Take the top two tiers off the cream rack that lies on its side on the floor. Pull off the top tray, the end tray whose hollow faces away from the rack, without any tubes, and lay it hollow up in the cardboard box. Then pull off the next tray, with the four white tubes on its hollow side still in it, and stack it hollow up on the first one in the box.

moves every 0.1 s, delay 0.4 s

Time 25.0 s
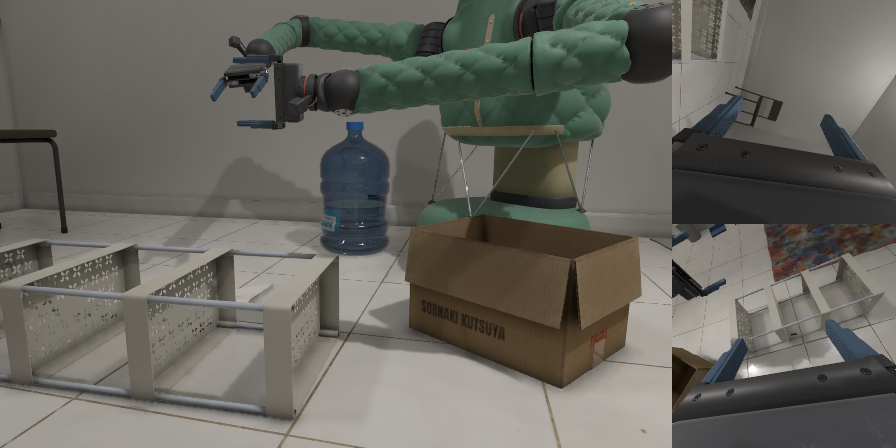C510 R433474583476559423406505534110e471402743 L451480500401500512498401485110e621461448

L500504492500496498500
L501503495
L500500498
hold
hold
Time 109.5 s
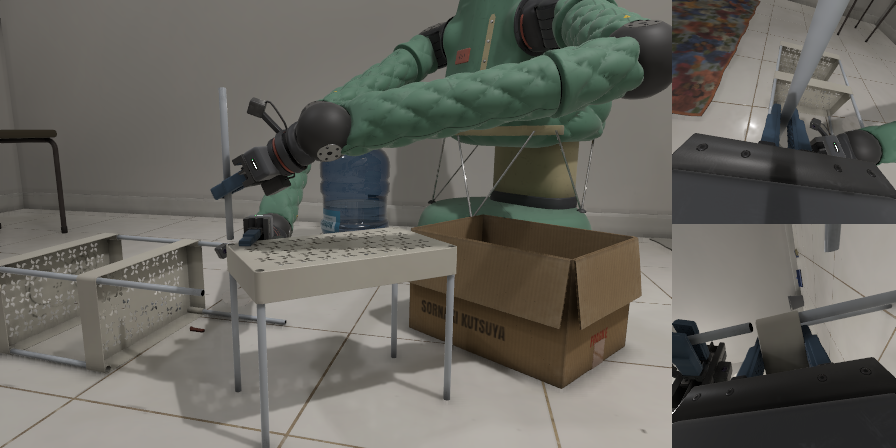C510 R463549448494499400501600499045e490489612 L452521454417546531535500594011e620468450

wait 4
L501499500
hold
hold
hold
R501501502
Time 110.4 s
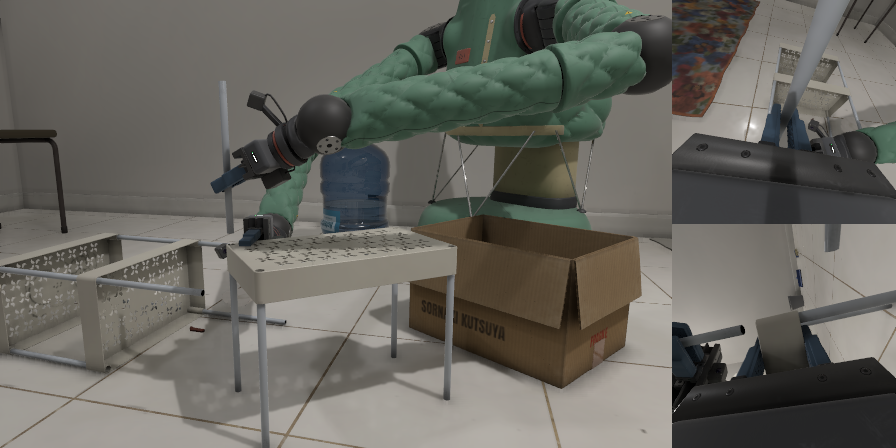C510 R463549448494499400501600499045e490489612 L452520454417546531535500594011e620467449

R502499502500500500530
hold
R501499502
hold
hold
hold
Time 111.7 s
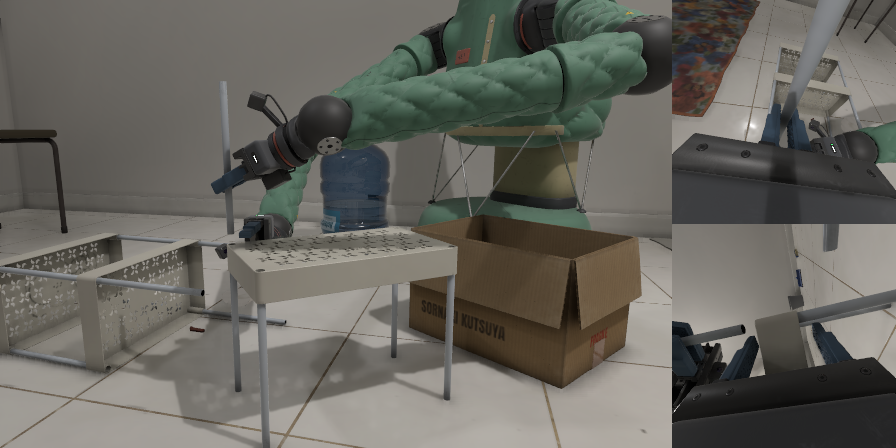C510 R463549449494499400501600499075e490489613 L453520454417546531535500594011e621466449

R501494541501500502500
R500493546502499505500 L500498501
R497490548504498509500
R493488550506497512500
R491488551507497515500
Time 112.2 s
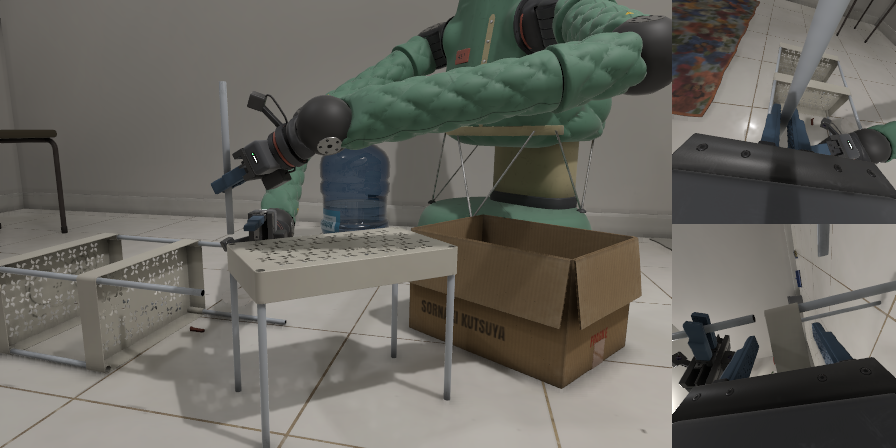C510 R464547462493501400500600501075e481491630 L453520454417546531535500594011e621466449

R490488551508497516500 L501498501
R490488552508497516500 L501498500
R490487551508497515500
R490488551508497515500
R490488550508497516500 L500498501
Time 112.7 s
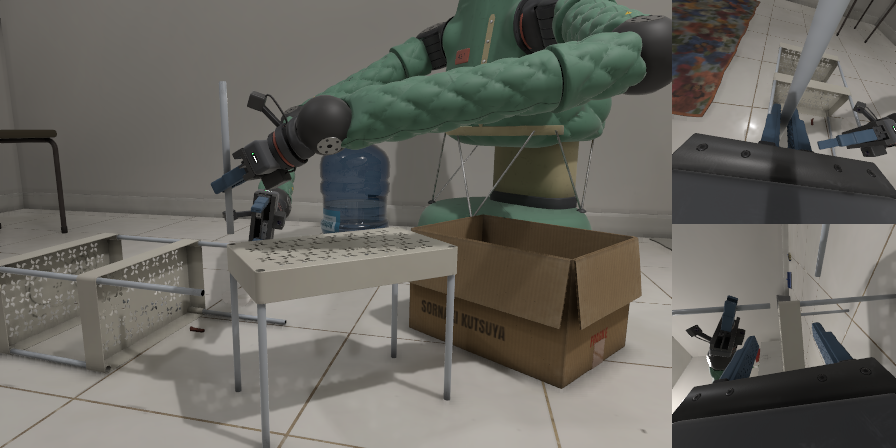C510 R460543488496511401477597512075e471490660 L453520454417546531535500594011e621467449

R489491547508497516500e503504545
R488496541508497516500e494486533
R481497536508497516500e487472524
R479504532508497516500e486470517
R476504530508497516500e486467513 L500498501
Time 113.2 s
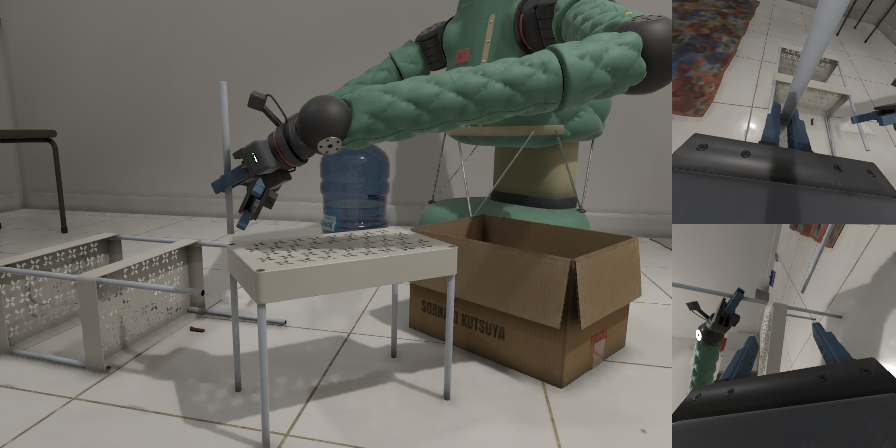C510 R453538514496525403450584524075e472495689 L453520454417546531535500594011e621467449

R476506529508497516500e488470511
R474507530508497516500e490473511
R475507530509497516500e492478510
R474506530509497517500e493480510
R476506529508497516500e494482508
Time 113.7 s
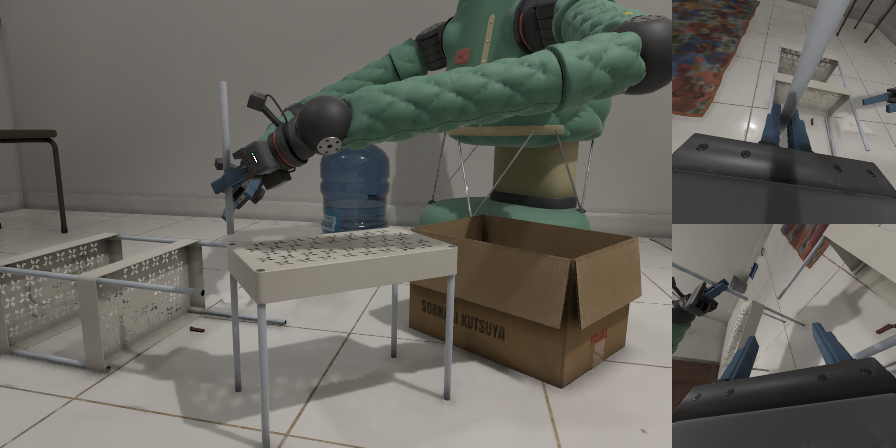C510 R441540532491537408427561531075e467483702 L453520454417546531535500594011e621467449

R473506529508497516500e497485511 L500498501
R475507529509497516500e498488509
R476510526508498515500e499493506
R480516521507498513500e500499502
R485528515505499510500e501509493
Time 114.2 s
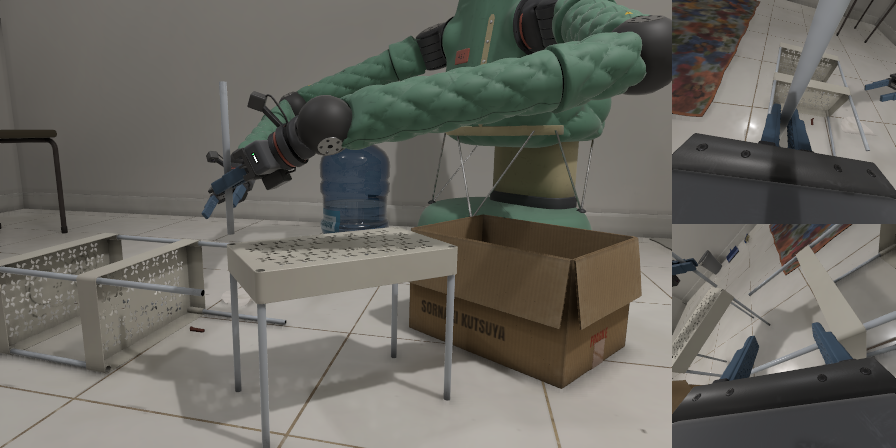C510 R427544547484547413411531534075e465474710 L453520454417546531535500594011e621467449

R488537508503499507500e503517487
R492546502502499505500e505524480
R494550498502500504500e506527476
R496548497502500503500e506526474 L501498500
R497542498501500503500e506522476
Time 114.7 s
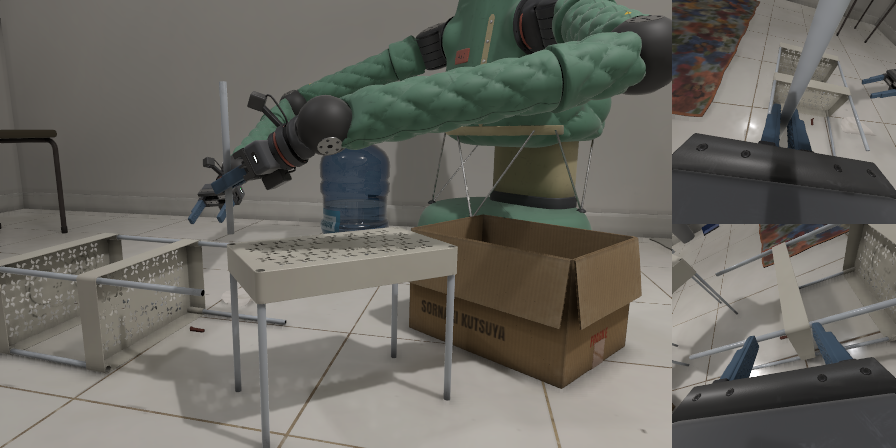C510 R417556557476552418406508533075e466475711 L453520454417546531535500594011e621467449

R497530499501500502500e505516481
R500519499e503510485
R499508500e501505490 L500498501
R501502500500500501500e499501493
Re498499494
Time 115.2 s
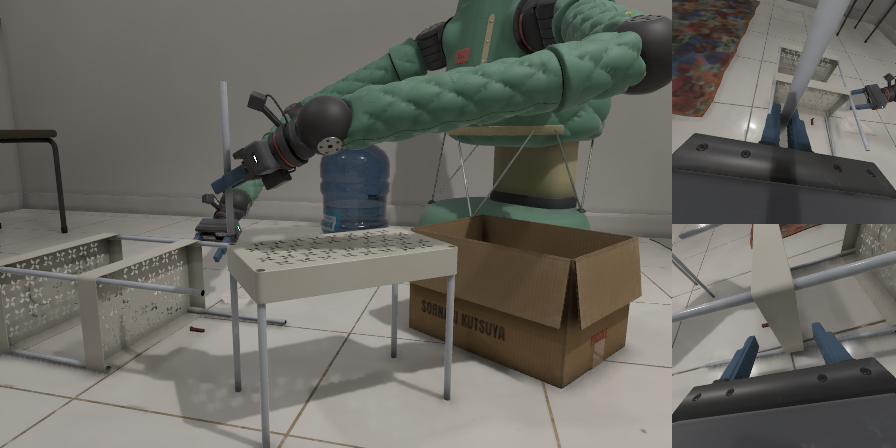C510 R414580556474553420405502532075e469487702 L453520454417546531535500594011e621467449

hold
hold
hold
hold
R501499500
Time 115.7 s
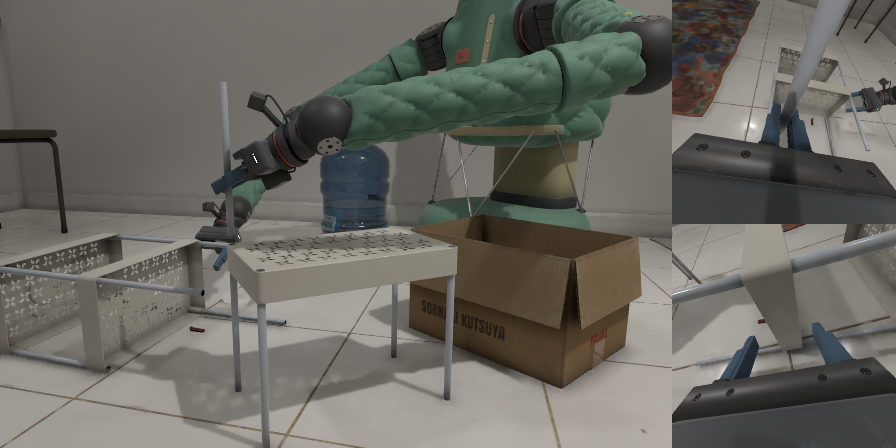C510 R414582556473553420405501532075e469488701 L453520454417546531535500594011e621467449

hold
hold
R501499500
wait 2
R499501496
R498504492
R496508485
R493511481
R493511479
R493510481 L501498500
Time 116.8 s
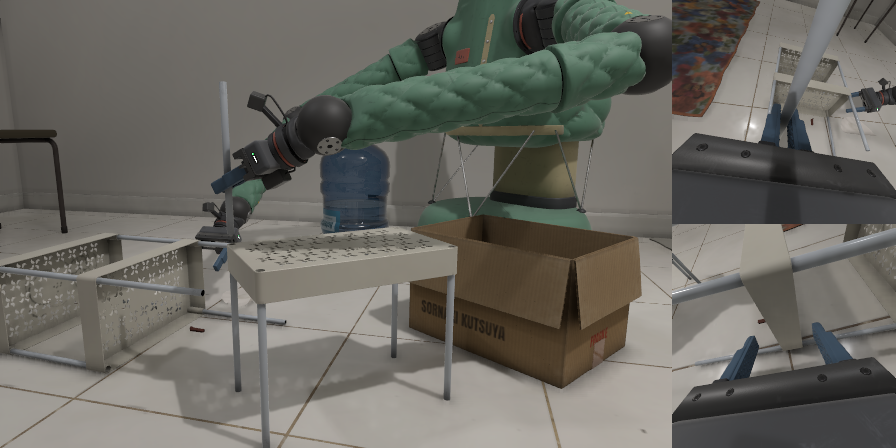C510 R413583555473553420405501532075e469488698 L453520454417546531535500594011e621467449

R495510483
R496508485
R497505489 L500497501
R498503494
R500501497
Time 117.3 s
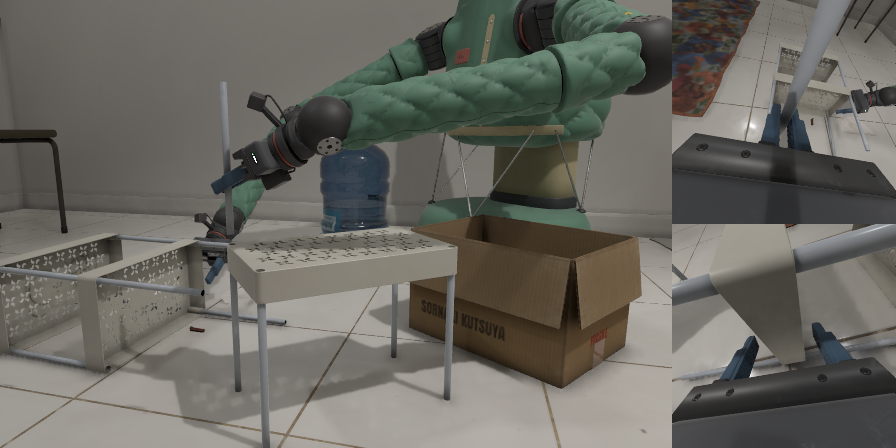C510 R410590545473553420405501532075e468488683 L453520454417546531535500594011e621467449

hold
hold
R501498501500500500460
R501498500500500500460
R501498500500500500460
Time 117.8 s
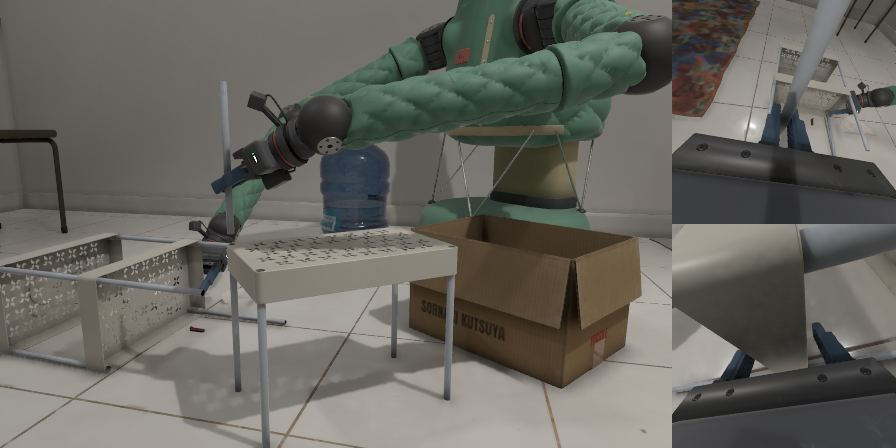C510 R408592541473553420405501532075e468488677 L453520454417546531535500594011e621467449

R502499500500500500460
R501499501500500500460
R502499500500500500490
R502499500500500500490
R502499500499500499490
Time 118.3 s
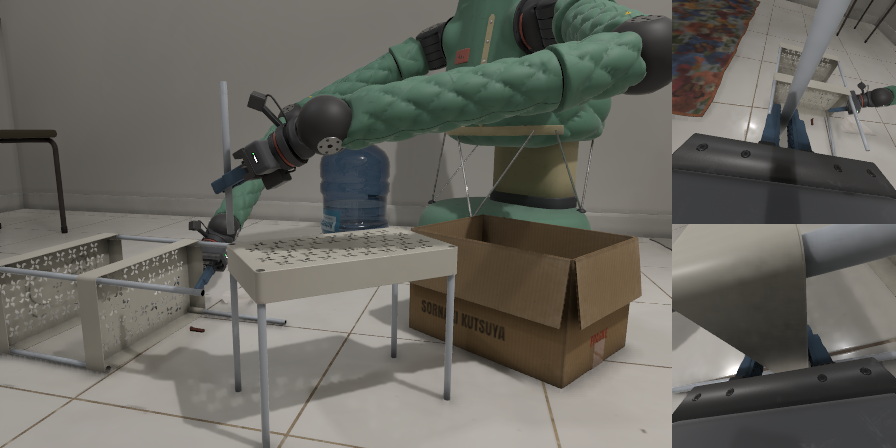C510 R408592541473553420405501532046e467487677 L453520454417546531535500594011e621467449

hold
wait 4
R501494501499500498500
R499489501498500496500
R496481501497500493500
R495476502497500491500
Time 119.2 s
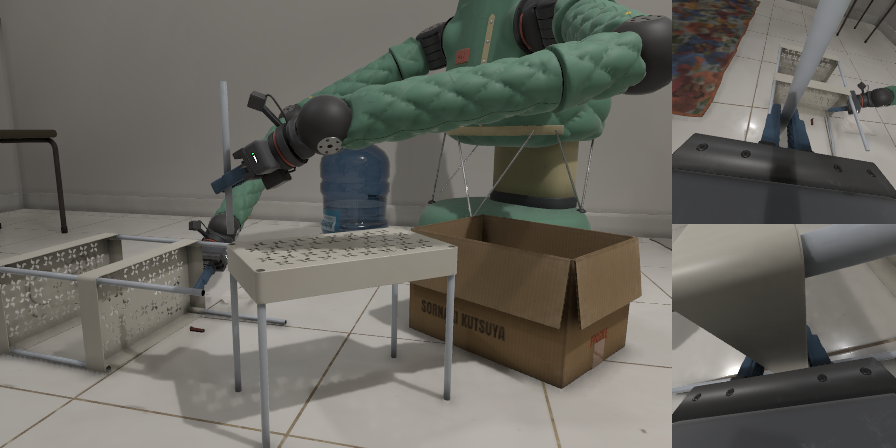C510 R408592541473553420405500532046e468488677 L453520454417546531535500594011e621467449

R494470503496500489500
R494466504496500487500
R495463504495500486500
R498463504495500486500e492464486
R502464503495500485500e495473495
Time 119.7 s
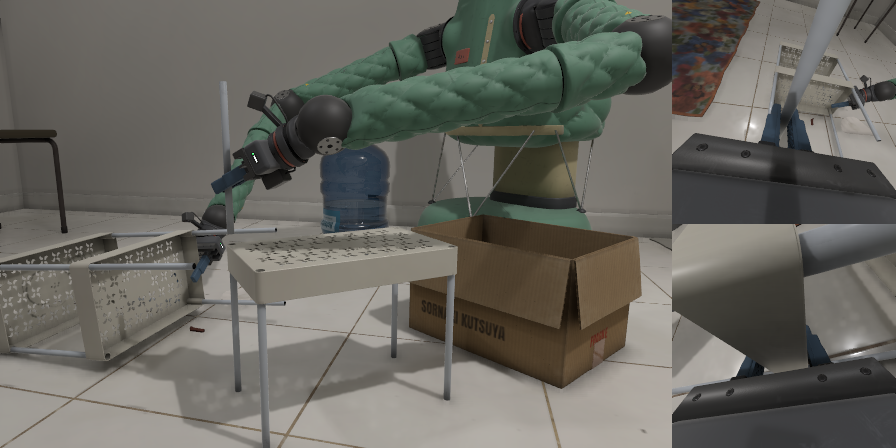C510 R406583542480553417406515532046e461471672 L453520454417546531535500594011e621467449

R504465503494500485500e496483500
R506467503494500485500e497488503
R508468503494500485500e498489505
R509470503494500486500e498493505
R510471503494500485500e499495507
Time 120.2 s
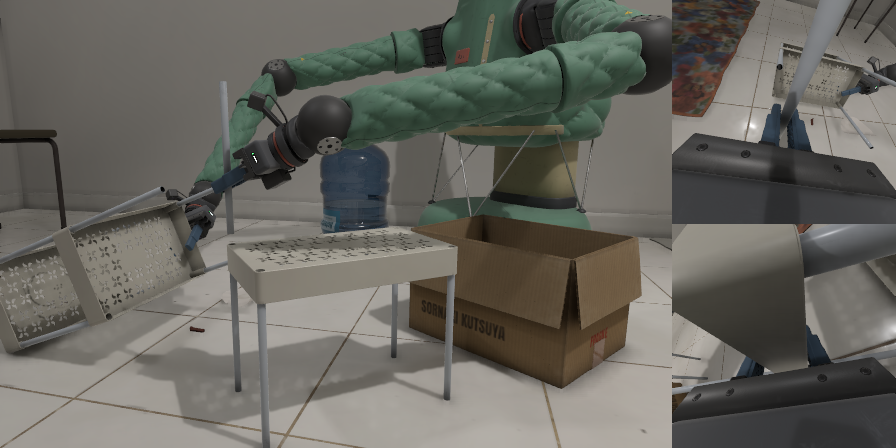C510 R406565543495549413415543529046e456449669 L453520454417546531535500594011e621467449

R509473504494501485500e499498507
R508475504494501486500
R507478504494500486500
R506480504494500486500 L500497501
R504482505494500486500e501509505 L496494503
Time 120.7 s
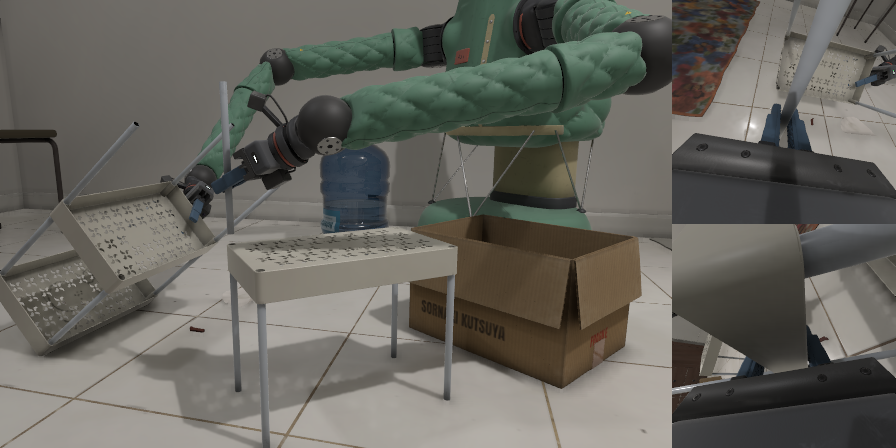C510 R410551545508540409431568524046e454442675 L453520454417546531535500594011e621467449

R501483506494500486500e501516507 L491489506
R497486507494500487500e502517505 L481484512500499500500
R494488507494501487500e502515500 L473483517500498500500
R490491508493501487500 L464486523500497500500e460488508
R486494509493501488500 L461491525499496499500e456489511
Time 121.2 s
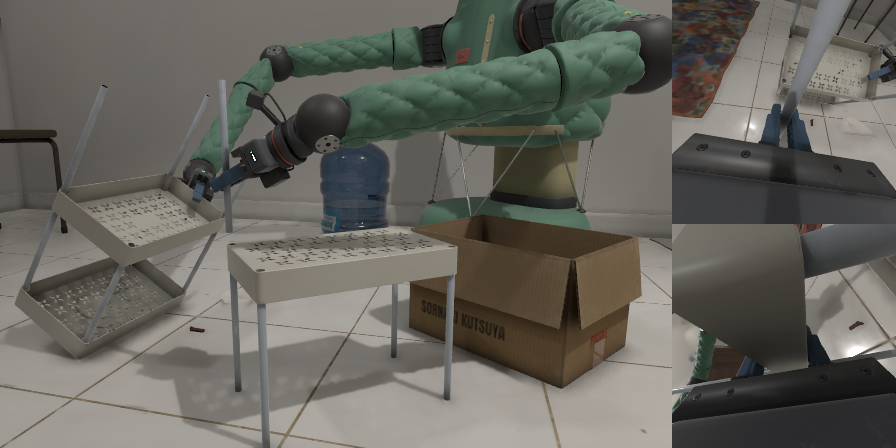C510 R413542547518527405454587517046e454441679 L451518455417546531535500594011e619466449

R482496509493501489500e504528492 L457492527499497500500e452492515
R479499509493501490500e506535493 L456495527500497500500
R477501509494501491500e507536490 L457496526500496500500
R476502509494502491500e507534482 L457495527
R479503508495502493500e508533481 L458494527499497500500
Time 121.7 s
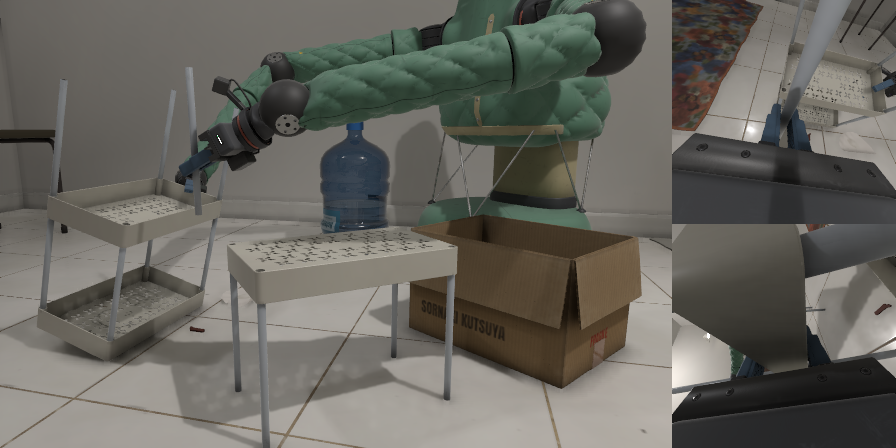C510 R407539552523513403480598508046e455447678 L432513466416547527531500595011e601458453

R483506506496501495500e509534480 L458496527500496500500
R489504504497500497500e508528481 L460495525500496501500
R494501502497500498500e508522485 L465497522500497500500
R498500501e507517489 L474496517
Re505515490 L485497511499498500500
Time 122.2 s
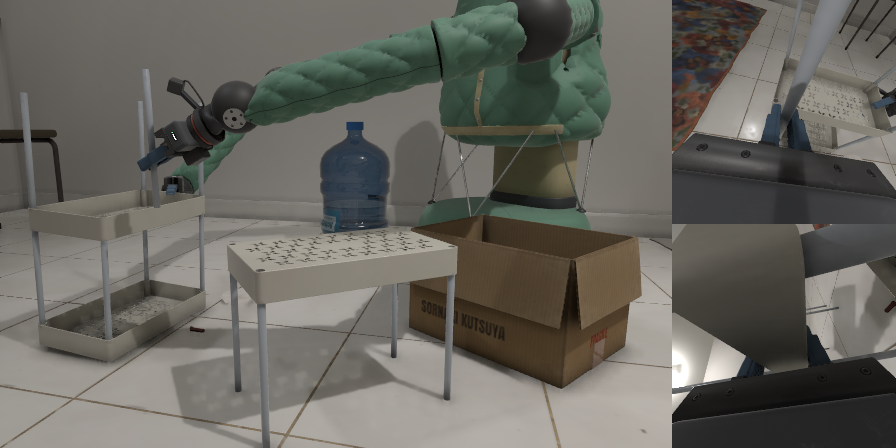C510 R395542556523502403498600501046e458460673 L408512480414547523525500597011e578452463

R501500500 L494498505
L498497502
R501500500
hold
L501498501
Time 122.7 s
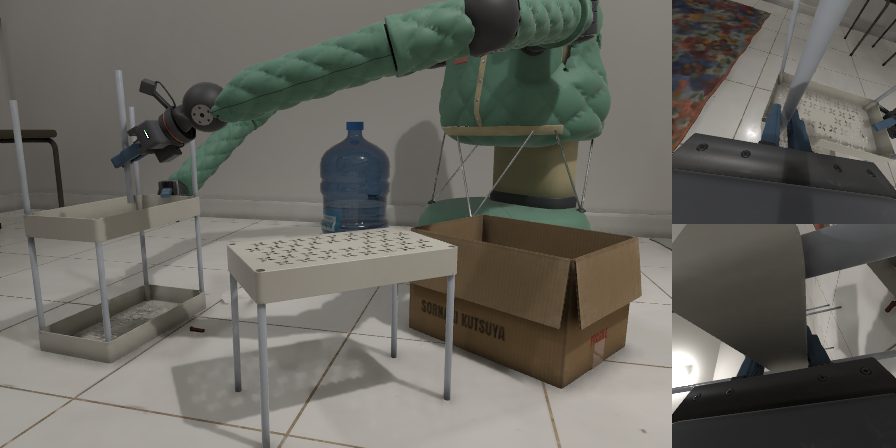C510 R394543556523500403500600500046e458462671 L396511487414547519522500598011e565448471

L496498500
L490500498
R501500501 L482502496
L476503494501500501500
L473505494
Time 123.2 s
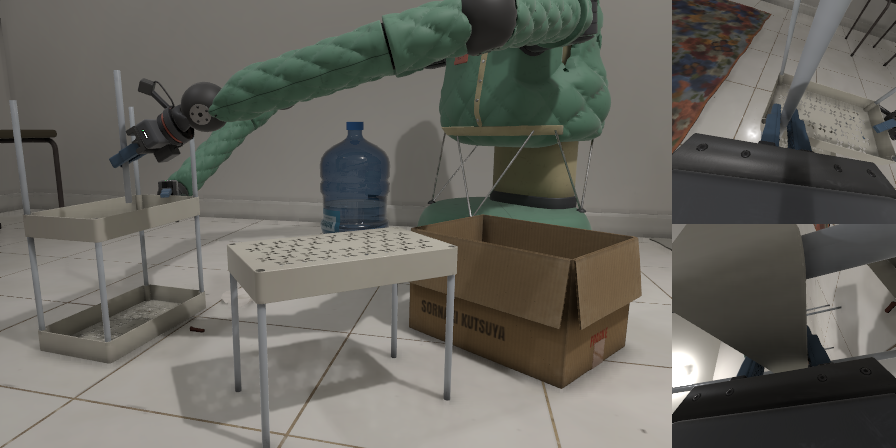C510 R393543556523500403500600500046e458462671 L395511487414547519522500598011e564449472

L477507494
L485506496
L492506498
R502500500 L498505499
L500501501
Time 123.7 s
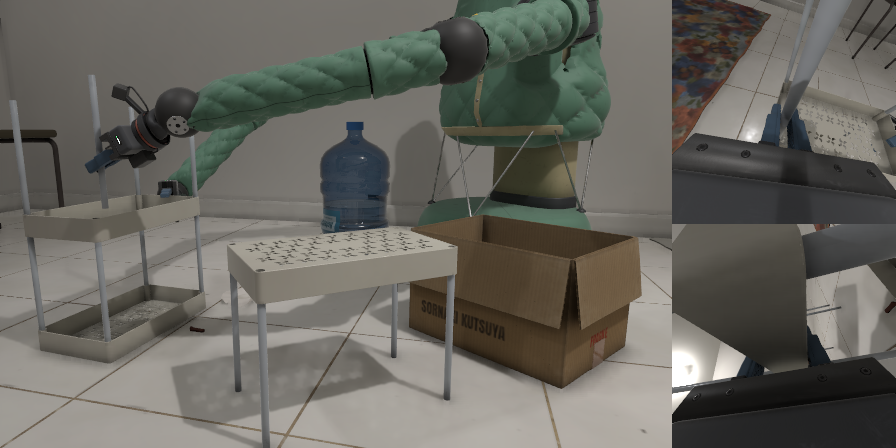C510 R393543556523500403500600500046e458462671 L383515484414546520522499597011e554461485

hold
L502497501
L502497500
hold
hold
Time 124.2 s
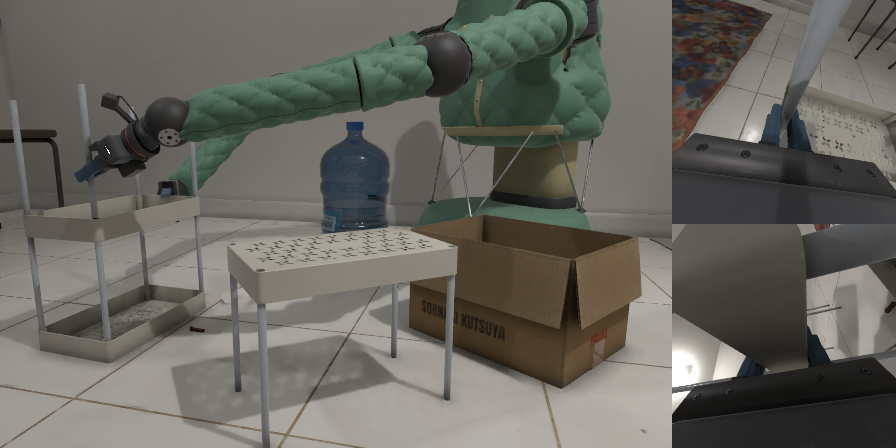C510 R394543556523500403500600500046e458462671 L381518483413546520522499598011e551464489

R501500500 L501498501
L501499501
L501500501
L502500500
L502500500
L502501500
hold
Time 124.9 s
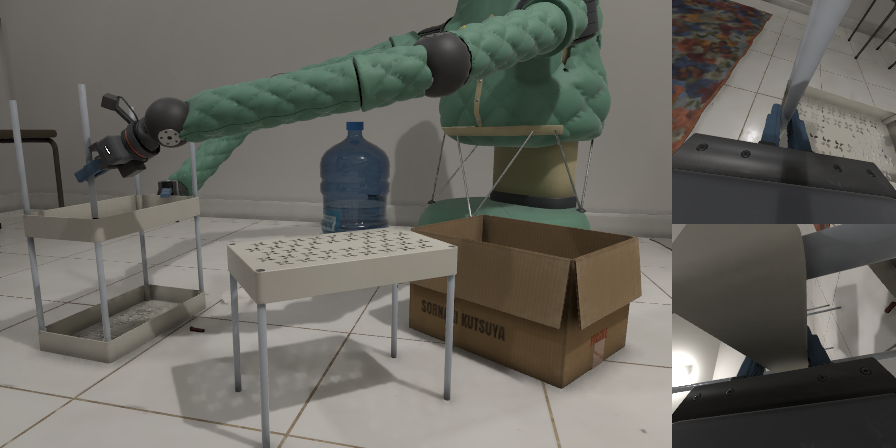C510 R393543556523500403500600500046e458462671 L381518483413546520522499598011e551465490

R501498500499501502500 L502498501500500500500
hold
hold
hold
L502498500
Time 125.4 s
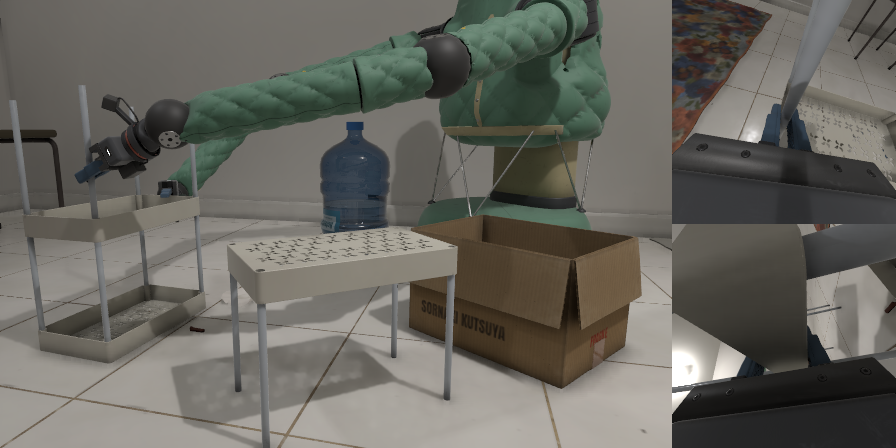C510 R393543556523500403500600500046e458462671 L381518483413546520522499598011e551465490

hold
hold
L501498500
L501497500
L502497499
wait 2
L501498501
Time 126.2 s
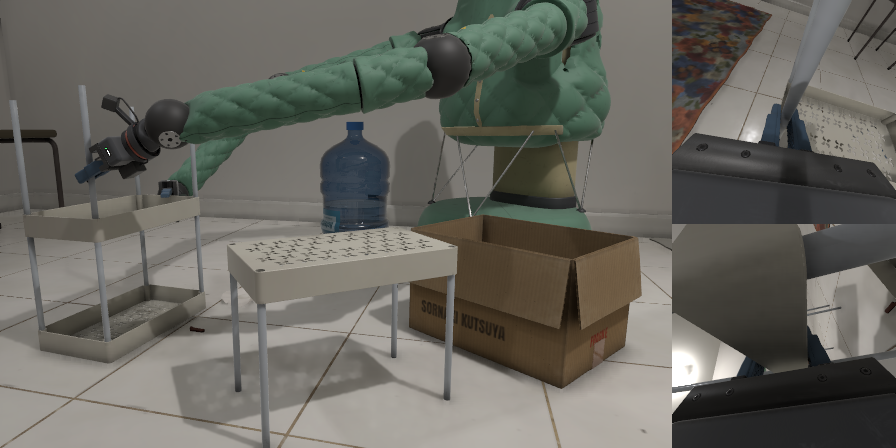C510 R394543556523500403500600500046e458462672 L381518483413546520522499598011e551465490

hold
L502499500
L502499500
hold
L501499500
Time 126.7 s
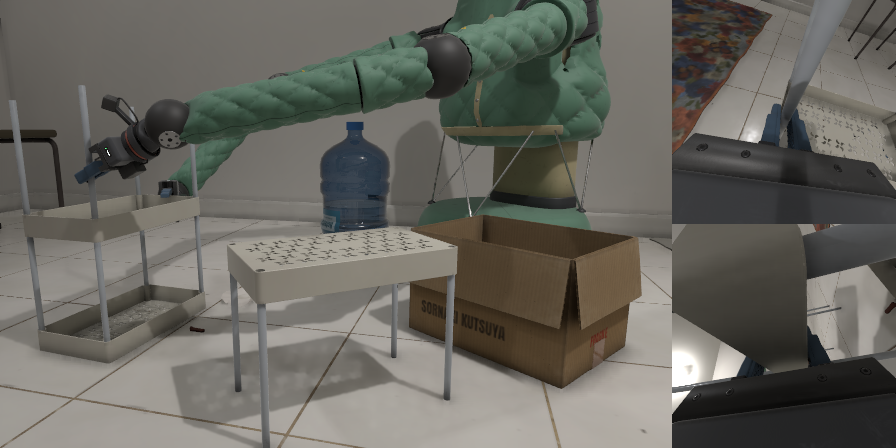C510 R393543556523500403500600500046e458462672 L381519483413546520522499598011e551465490

L502500500
hold
L502501500
L502502500
L502503500499500499500
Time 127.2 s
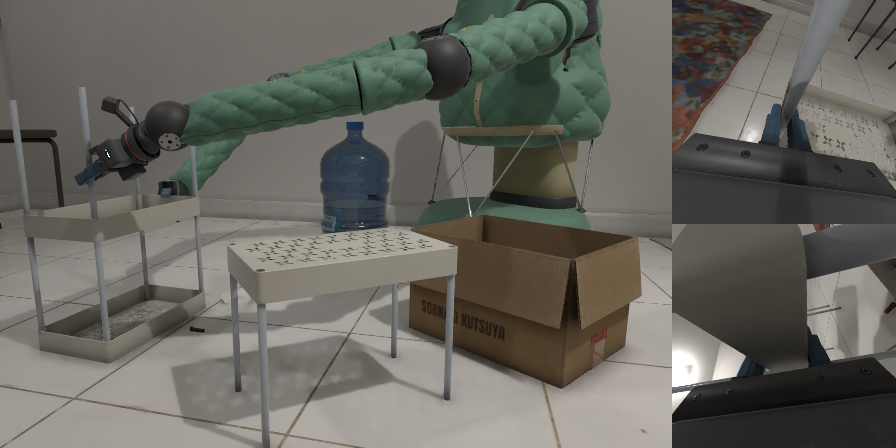C510 R394543556523500403500600500046e458462672 L381519483413546520522499598011e551466490

R501498500499501502500 L502498501500500500500
L502498500
hold
hold
hold
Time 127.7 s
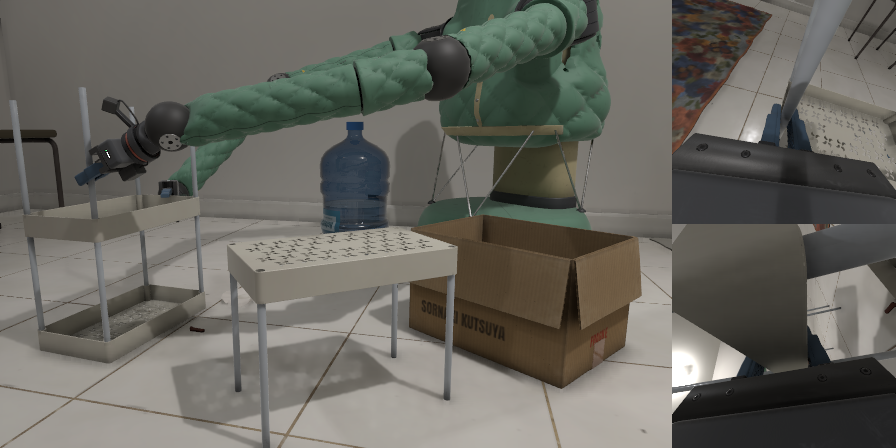C510 R394543556523500403500600500046e458462672 L381519483413545520522499598011e551466490

hold
L502500500499500499500
L502502500
L502504500
L502506500
L502508500
L502510500
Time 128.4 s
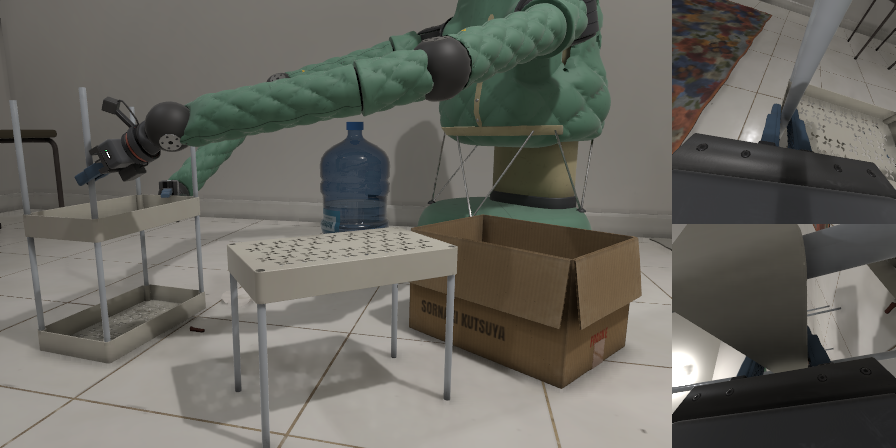C510 R394543556522500403500600500046e458462672 L381519483413546520522499597011e551466490

L502511500
L502513500
L501511500
L502504501
L502506501
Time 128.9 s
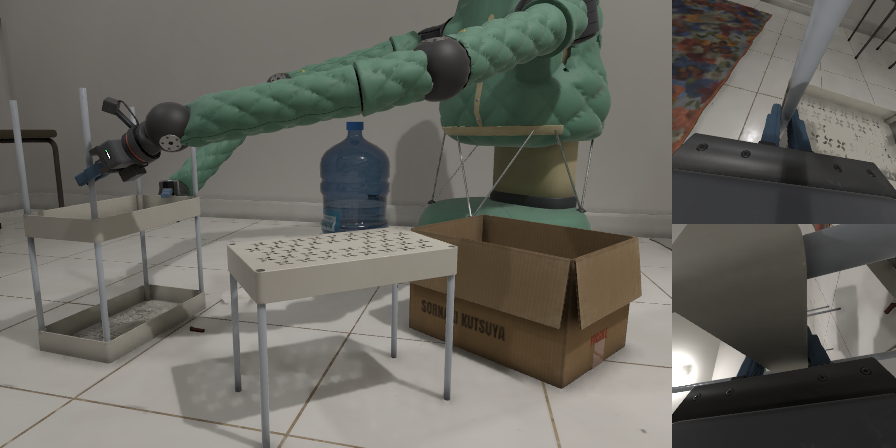C510 R394543556522500402499600500046e458462672 L381520483413545520522499597011e551467491

L502508501
L502509500
L502511500
L502512500
L502512501
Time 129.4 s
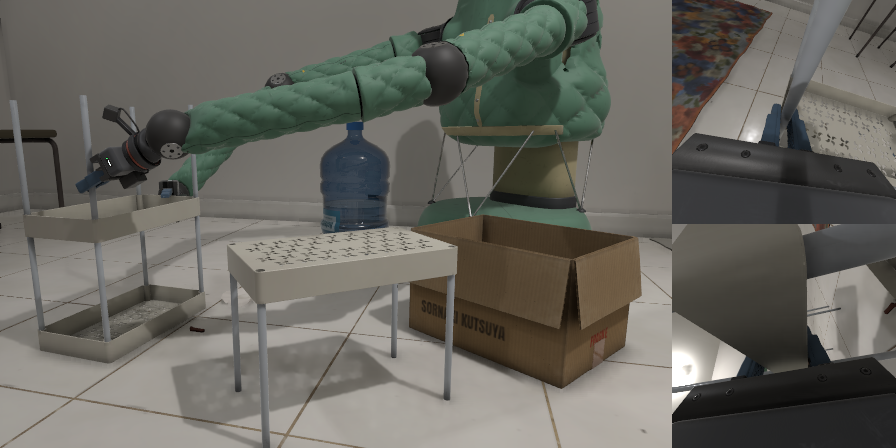C510 R394543556522500403499600500046e458462672 L381523483413546520522500597011e550469492

hold
L502512501
hold
hold
L502502501
